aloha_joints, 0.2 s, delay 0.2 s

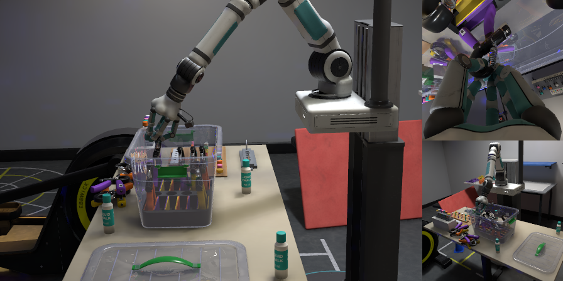R joints -21 28 110 -53 19 66, 667 159 219, 55 -8 -83, 84 6 55, 11, tips 0 -27 146, 7 -7 148, 5 4 150, -6 4 150, -7 -7 148. Torso joints 691. Base. Camera 452 2100 718, 1 -97 -26, -100 0 -3
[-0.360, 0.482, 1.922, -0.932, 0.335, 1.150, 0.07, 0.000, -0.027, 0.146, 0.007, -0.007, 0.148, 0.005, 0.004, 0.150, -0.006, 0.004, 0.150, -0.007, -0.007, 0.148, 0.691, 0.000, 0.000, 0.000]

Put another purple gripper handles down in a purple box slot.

[-0.356, 0.515, 1.937, -1.084, 0.294, 1.304, 0.00, 0.000, -0.023, 0.145, 0.001, -0.001, 0.144, -0.002, -0.002, 0.146, 0.002, -0.002, 0.146, -0.002, -0.001, 0.144, 0.691, 0.000, 0.000, 0.000]
